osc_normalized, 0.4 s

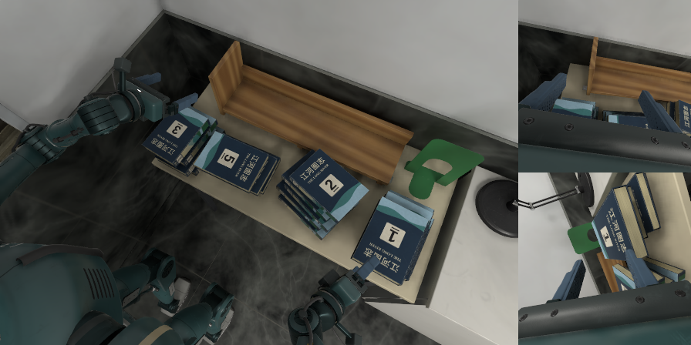R 408 -485 959, 84 -35 -42, -38 16 -91, 62. L 559 101 1096, 85 -8 -52, -9 -100 0, 110. Base. Camera 262 -346 1695, 30 23 -92, 48 -88 -7

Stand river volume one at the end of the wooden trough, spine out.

[-0.014, 0.008, -0.099, -0.056, -0.119, 0.000, -0.12, 0.000, 0.000, 0.000, 0.000, 0.000, 0.000, -1.00, 0.000, 0.000, 0.000]
